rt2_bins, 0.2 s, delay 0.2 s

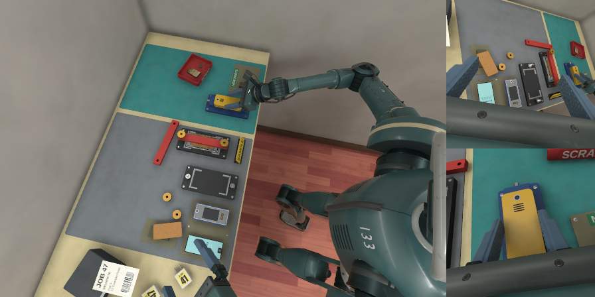R 573 -282 52, 76 18 -62, 23 -97 0, 48. L 430 273 308, 73 -36 -58, -16 -92 35, 110. Base. Camera 393 187 841, 14 -33 -94, -90 -43 2

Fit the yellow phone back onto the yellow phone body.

0 127 128 129 128 128 128 119 128 128 128 128 128 128 0 128 128 128
